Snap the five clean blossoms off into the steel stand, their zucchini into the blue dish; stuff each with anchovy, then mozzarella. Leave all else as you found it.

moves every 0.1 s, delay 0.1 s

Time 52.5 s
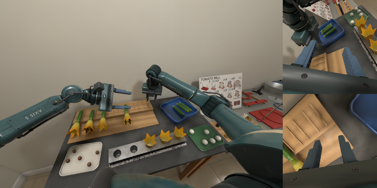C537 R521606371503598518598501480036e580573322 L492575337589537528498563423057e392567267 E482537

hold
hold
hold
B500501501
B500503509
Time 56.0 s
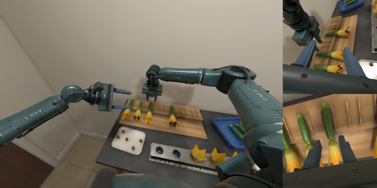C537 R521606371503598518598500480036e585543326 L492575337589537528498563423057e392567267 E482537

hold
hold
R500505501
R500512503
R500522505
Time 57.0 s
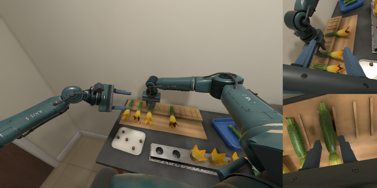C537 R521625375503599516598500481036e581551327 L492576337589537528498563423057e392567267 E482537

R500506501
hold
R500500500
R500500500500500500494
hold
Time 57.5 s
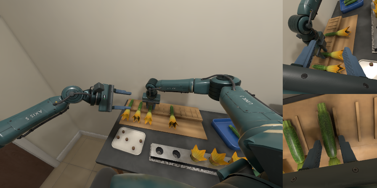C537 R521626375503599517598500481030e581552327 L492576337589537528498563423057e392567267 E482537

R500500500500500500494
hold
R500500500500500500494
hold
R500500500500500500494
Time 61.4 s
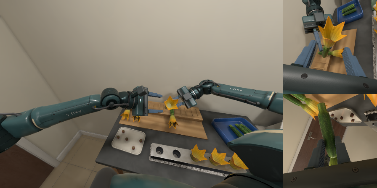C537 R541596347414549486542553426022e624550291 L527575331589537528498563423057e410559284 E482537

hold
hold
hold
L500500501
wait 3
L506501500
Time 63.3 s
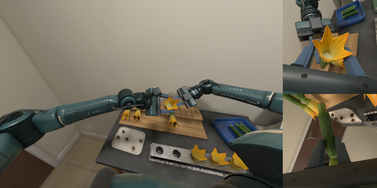C537 R541596347414550486543553426022e624550291 L540578333589537527497562422053e422561289 E482537

L500500500500500500497
hold
L500500500500500500497
hold
L500500500500500500497
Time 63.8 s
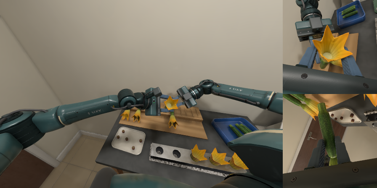C537 R541596347414550486543553426022e624550291 L540578333589537527497563422046e422561289 E482537

hold
hold
L500500500500500500496
L500500500500500500508
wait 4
L499498499
L499496497
L498491493
L498489490
L499492487498501501500
R500501500 L501497483495501502500
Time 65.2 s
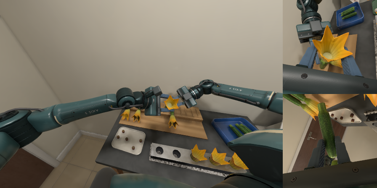C537 R541596347414550486543553426022e624550291 L540575330589537526497562422046e420559289 E482537

R503505502500500499500 L505510479490502503500
R507509504501499498500 L509525477486503504500
R517510500504497495500 L512537471482503505500
R528510494506495492500 L514542467478504506500
R541511488509492488500 L515544463477504507500
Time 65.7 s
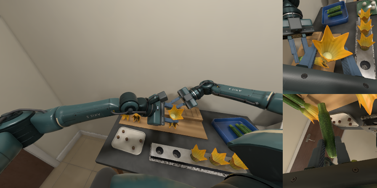C537 R547599347418555485548553430022e626550289 L544587316587548511489540409046e425563290 E482537

R551513485512490485500 L514543465478504507500
R557513484513489484500 L512537469481504506500
R558514484513489483500 L509528476485503504500
R558514485513489483500 L506519484489502503500
R559514485513488483500e508490472 L504512490493501502500
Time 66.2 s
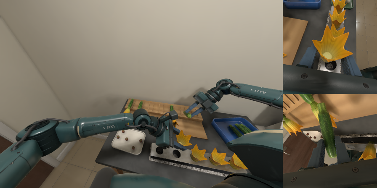C537 R576607339440579487574548453022e631543275 L550606300581557486480504402046e433573289 E482537

R559514485513488483500e507491471 L502506495
R558513485513489483500e505489470
R559512486513489483500e504488469
R559512486513489483500
R559512487513489483500
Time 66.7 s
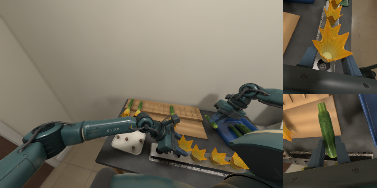C537 R609614331471596499594529482022e634537258 L551609298580557483480500402046e434574289 E482537

R557512486513490483500
R550509489512491485500
R540507490509492488500e498495480
R528505493506495491500e499500486
R517502497504497495500e499499492
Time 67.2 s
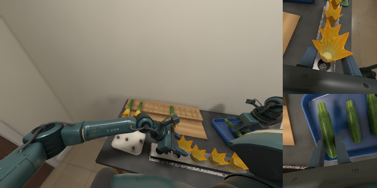C537 R636619324496599516600503503022e633533246 L551608298580557483480500402046e434573289 E482537

R508501499
hold
hold
hold
R500503500 L498504500
R501507501500501500500 L496510501
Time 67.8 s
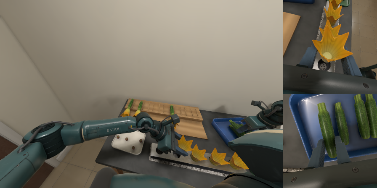C537 R639620324499598519600501505022e633532246 L551608298580557483480500402046e434574289 E482537

R501514502 L495516501
R501521502500501499500 L496520501
R501523501500501499500 L497522501
R501521501500501500500 L499520500
R501516500 L499516500
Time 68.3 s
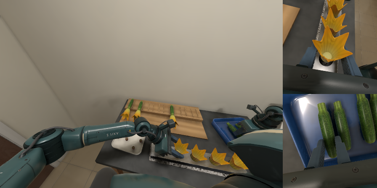C537 R639630324500598519600500503022e634534252 L549618299580557483480500402046e433580286 E482537

R500510500500500500510 L500512499501499500510
R500504500501500500507 L500506500
R500502500 L500502500500500500500
R500500500500500500500
hold
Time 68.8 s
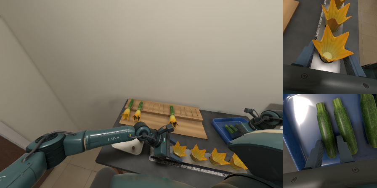C537 R640633324500598519600500503029e634535253 L549623299580557484480500402056e433582285 E482537

hold
hold
hold
R500499500 L499499500
R500494500 L495496501
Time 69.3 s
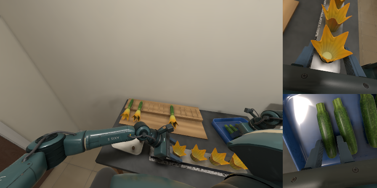C537 R640633324500598519600500503029e634535253 L549623299580557484480500402056e433582285 E482537

R500487500 L488491503
R497476501e499496488 L479485504
R491469503e499496487 L472480506
R478474508500501500500e499496495 L466478509501500500500
R465485512499502500507e500498507 L463477513504500499500
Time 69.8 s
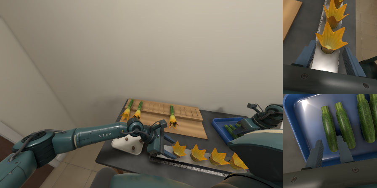C537 R635621326500598519600500502029e633533248 L536614302580557485481501402056e421577284 E482537

R454492516499502500500e501503515 L457478519507499498500
R448495519500502500500e502507520 L453477524510498497500
R445496519500502500500 L451477526511498497500
R445496519500502500500 L452478527512498497500
R445497518499502501500 L452478527512498496500
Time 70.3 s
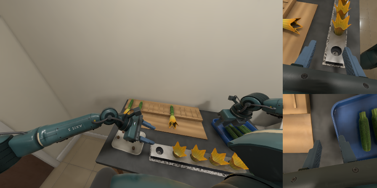C537 R610618335501598519600499498036e634537261 L513603313583555497484518403056e402572274 E482537

R445496519499503501500 L451478527512498496500
R446496519500503500500 L451478527511498497500
R446496519500502500500 L452477527511498497500
R445496519500502500500 L451477527512498497500
R445496519500502500500 L451478526512498497500
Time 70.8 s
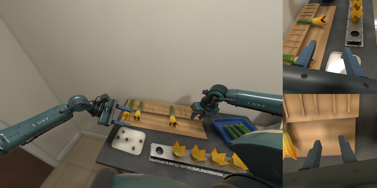C537 R579616346501598518600500494036e628547285 L486590328586549512490540409056e390570263 E482537

R446496519500502500500 L451477526511498497500
R447496519500503500500 L452477526511498497500
R446496519e464514544 L456479524511498497500
R445496519500502501500e460509542 L462482521509499497500
R446495519500502501500 L473487515507499498500
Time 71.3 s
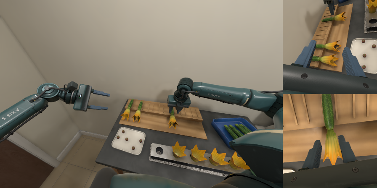C537 R549614356502598518599499489036e610555309 L460578342588540525496559419056e386569259 E482537

R445496519500502500500 L484492509504499499500
R445496519500502500500 L493497504
R445496520500502500500
R445496520500503500500 L500500500501500500500
R445496519
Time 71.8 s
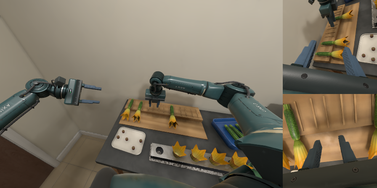C537 R519611367503599517599499485036e582558326 L454575346589537527498563422056e386568259 E482537

R445496519501502501500 L500500500
R446496519501502501500 Le499496501
R451496518500502500500
R457496516500502500500
R470498511
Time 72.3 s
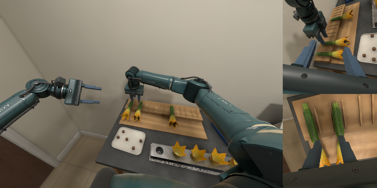C537 R490609377504599516598499480036e551557330 L454575346589537528498564423056e386568259 E482537

R482499507
R493499504
R498500502
hold
hold
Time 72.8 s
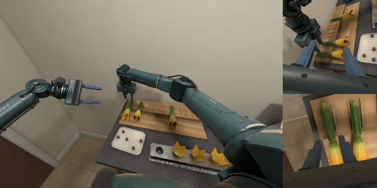C537 R483609380504599516598500480036e544556330 L454575346589537528498564423056e386568259 E482537

hold
Re503490501
Re503480502
R500500500e500477502
R500500499e499478501
R500500499e498479500 Le500500500
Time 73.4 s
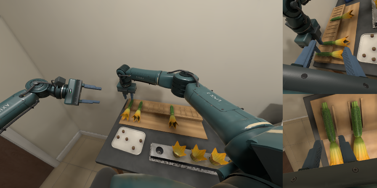C537 R483609380504599517598500480036e545547330 L454575346589537528498564423056e386567259 E482537

Re496479499
Re495479498
R501500500e493479498
Re492480497
Re490481496
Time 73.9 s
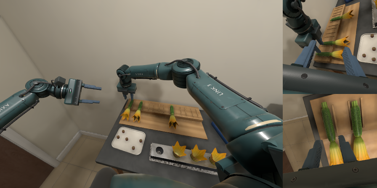C537 R483609380503598517598500480036e541535329 L454575346589537528498564423056e386568259 E482537

R500500500e489482495
R500500499499501500500e488483494
R501500499e486483493
R501500500500500500500e490487494
R500500500e496496498
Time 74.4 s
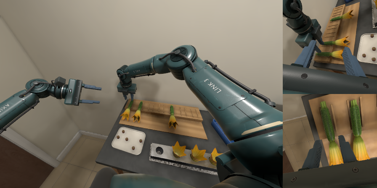C537 R483609380503599517598500479036e535526326 L454575346589537528498564423056e386568259 E482537

hold
hold
R500505501
R500511502
R500519503e501518504
